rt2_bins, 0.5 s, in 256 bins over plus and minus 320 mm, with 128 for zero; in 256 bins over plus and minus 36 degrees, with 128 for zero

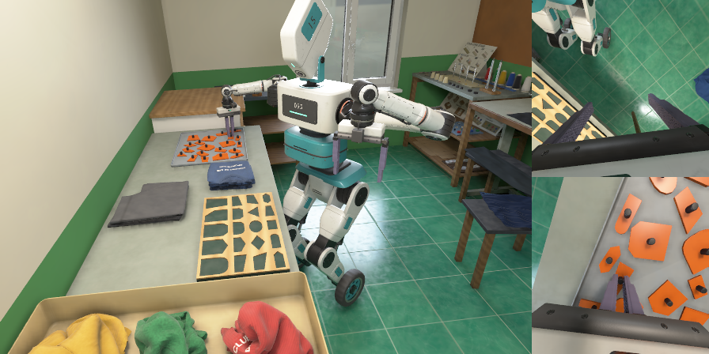R 67 -642 805, 0 0 -100, 95 -31 0, 13. L 320 430 1014, 0 0 -100, -35 94 0, 128. Base. Camera 1172 1007 1529, -56 -69 -46, -76 65 -4

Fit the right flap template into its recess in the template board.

0 137 138 150 128 128 130 242 128 128 128 128 128 128 0 128 128 128
